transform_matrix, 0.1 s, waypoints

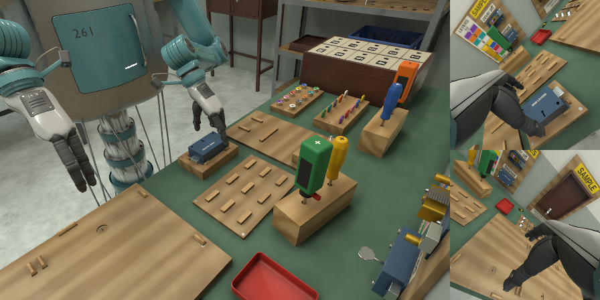R 423 -209 1005, 0 0 -100, 100 0 0, 96, tips 15 -12 123, 21 106 124, 4 106 125. L 385 124 890, 0 2 -100, -99 -11 -1, 65, tips 15 7 124, 15 -102 125, 7 -44 74. Base. Camera 884 -252 1317, -60 51 -61, 67 75 -3
right matrix: 0.001 1.000 -0.002 0.423 1.000 -0.001 0.001 -0.209 0.001 -0.002 -1.000 1.005; gripper: 0.096; thumb: 0.015 -0.012 0.123; index: 0.021 0.106 0.124; middle: 0.004 0.106 0.125
left matrix: 0.113 -0.994 0.004 0.385 -0.993 -0.113 0.018 0.124 -0.017 -0.006 -1.000 0.890; gripper: 0.065; thumb: 0.015 0.007 0.124; index: 0.015 -0.102 0.125; middle: 0.007 -0.044 0.074
base: 0.000 0.000 0.000

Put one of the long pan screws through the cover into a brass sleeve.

right matrix: 0.000 1.000 0.000 0.424 1.000 0.000 0.000 -0.209 0.000 0.000 -1.000 1.005
left matrix: 0.124 -0.992 0.003 0.399 -0.992 -0.124 0.016 0.139 -0.015 -0.004 -1.000 0.894; gripper: 0.052; thumb: 0.015 -0.004 0.124; index: 0.015 -0.093 0.125
